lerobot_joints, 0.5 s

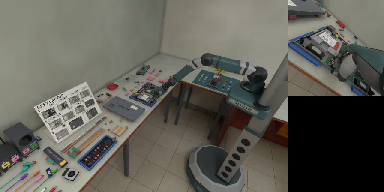R joints -20 79 66 -4 7, 705 254 814, 1 8 -100, 97 25 3, 0, tips 18 38 103, 21 50 105, 7 45 63. Torso joints 771. Base. Camera -104 1251 1737, 57 -58 -58, -69 -73 5
{"j1.pos": -19.9, "j2.pos": 78.8, "j3.pos": 66.1, "j4.pos": -3.6, "j5.pos": 6.9, "grip.pos": 0, "thumb_x.pos": 17.6, "thumb_y.pos": 38.5, "thumb_z.pos": 103.4, "index_x.pos": 20.8, "index_y.pos": 49.5, "index_z.pos": 104.7, "middle_x.pos": 6.7, "middle_y.pos": 44.6, "middle_z.pos": 63.5, "t1.pos": 771.2, "forward.pos": 0.0, "left.pos": 0.0, "turn_left.pos": 0.0}

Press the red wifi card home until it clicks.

{"j1.pos": -19.9, "j2.pos": 69.0, "j3.pos": 74.1, "j4.pos": -1.3, "j5.pos": 6.8, "grip.pos": 10, "thumb_x.pos": 17.5, "thumb_y.pos": 29.9, "thumb_z.pos": 106.2, "index_x.pos": 18.2, "index_y.pos": 64.2, "index_z.pos": 107.5, "middle_x.pos": 6.2, "middle_y.pos": 43.6, "middle_z.pos": 73.5, "t1.pos": 770.7, "forward.pos": 0.2, "left.pos": 0.0, "turn_left.pos": 0.0}
